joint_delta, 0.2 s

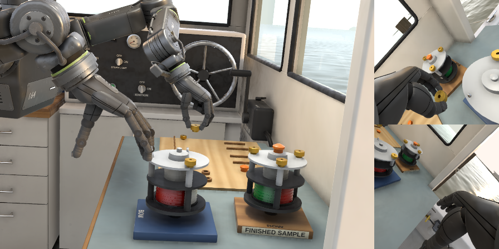R joints 136 100 -116 111 95 -73 -7, 423 -441 268, 0 0 -100, 94 34 0, 81, tips 13 -10 103, 18 89 104, 3 90 105, -11 90 102, -24 88 86. L joints 113 21 -112 111 67 -69 94, 505 6 217, 0 0 -100, -100 5 0, 18, tips 13 -25 104, 20 -56 105, 6 -55 105, -9 -35 47, -18 -35 43. Torso joints 774. Base. Camera 596 -1068 467, -10 97 -23, 99 12 7

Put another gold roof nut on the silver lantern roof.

R500500501501500499502500 L474433500476477503538485t501490497i499504499m500505498r500500500l500500500 B500500500
